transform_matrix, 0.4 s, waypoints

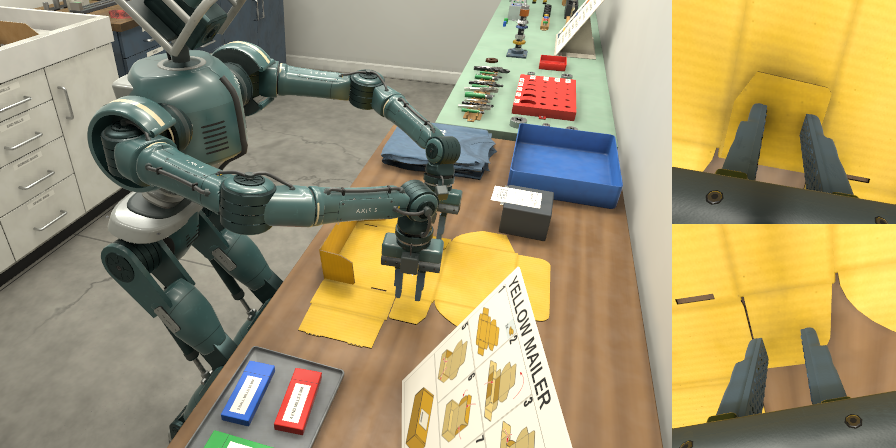R 586 -148 44, 0 -1 -100, 99 10 0, 28. L 583 86 22, 1 -27 -96, -100 -2 0, 28. Base. Camera 737 -983 746, -29 79 -54, 94 34 0
right matrix: -0.100 0.995 0.001 0.586 0.995 0.100 -0.010 -0.148 -0.010 0.000 -1.000 0.044; gripper: 0.028
left matrix: 0.020 -1.000 0.009 0.583 -0.964 -0.021 -0.265 0.086 0.265 -0.003 -0.964 0.022; gripper: 0.028
base: 0.000 0.000 0.000

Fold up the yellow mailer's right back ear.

right matrix: -0.134 0.991 -0.002 0.587 0.991 0.134 -0.016 -0.209 -0.016 -0.004 -1.000 0.026
left matrix: 0.019 -1.000 0.011 0.583 -0.964 -0.021 -0.265 0.086 0.265 -0.005 -0.964 0.020
